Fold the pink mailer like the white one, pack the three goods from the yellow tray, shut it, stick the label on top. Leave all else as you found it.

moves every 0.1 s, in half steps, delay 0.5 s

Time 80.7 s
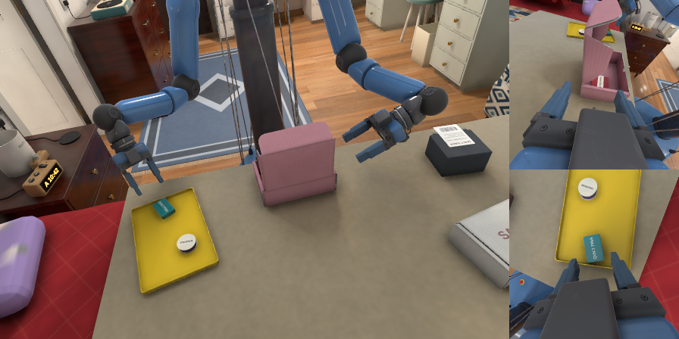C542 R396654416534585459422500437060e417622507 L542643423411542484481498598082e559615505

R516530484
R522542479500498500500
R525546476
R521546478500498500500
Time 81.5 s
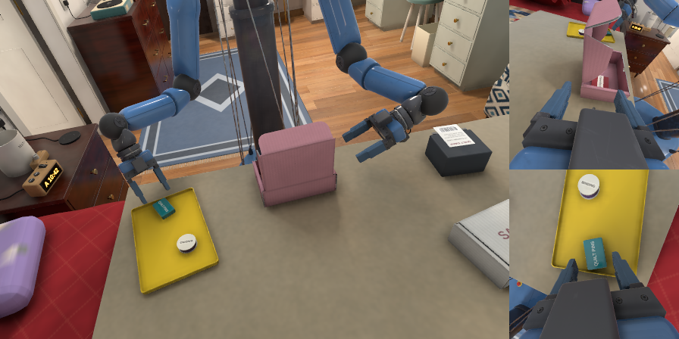C542 R401663412534585459423501437065e418622505 L542643423411542484481498598082e559615505

hold
R499500502500500500474
hold
hold
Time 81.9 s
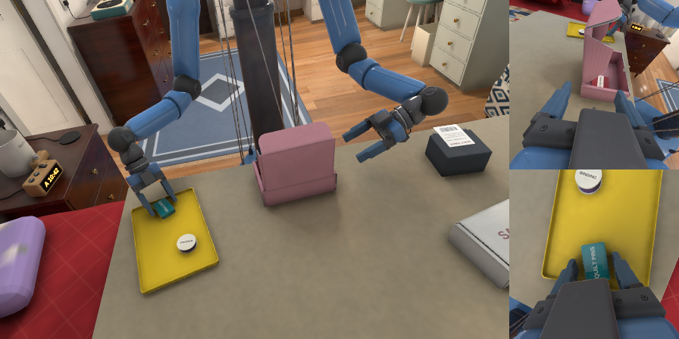C542 R402670410534585460423501436065e418621505 L542643423411542484481498598082e559615505

R500500500
hold
hold
hold
hold
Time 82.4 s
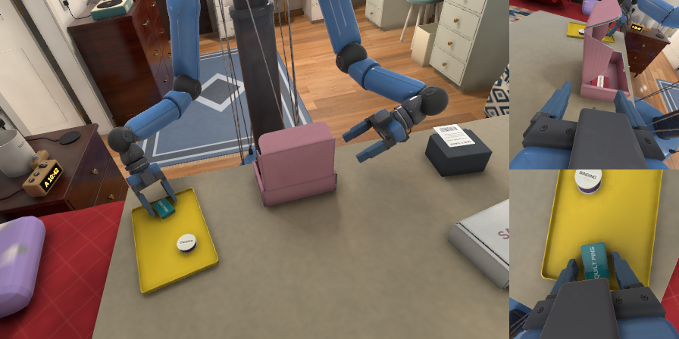C542 R402670409534585460423500436060e418621505 L542643423411542484481498598082e559615505

R500500500499500502495
hold
R500500500500500500500
hold
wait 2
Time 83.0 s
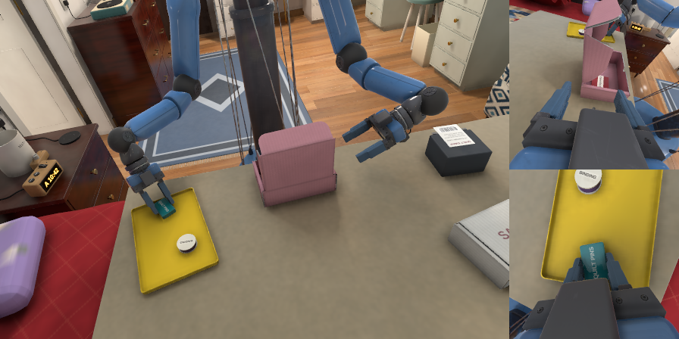C542 R402670409534585459423500436044e418621505 L542643423411542484481498598082e559615505

hold
R510464510500502500500
R523434519500506500500
R547438524500512500500
R570458525500518500500
R587472525500522500500
R593478524501524498500
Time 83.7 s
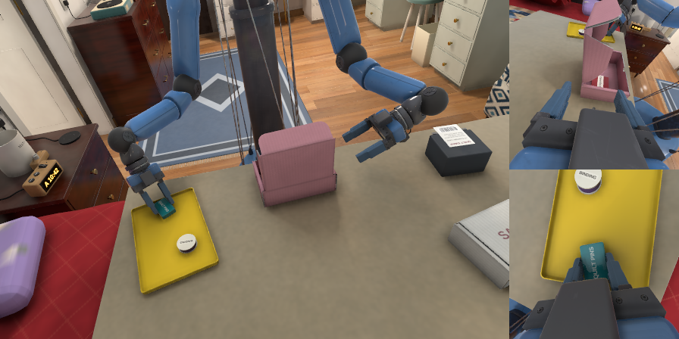C542 R402670409534585459423500436044e418621505 L542643423411542484481498598082e559615505

R595480526500524497500
R595482526498524499500
R595480526500524500500
R594480527501524498500
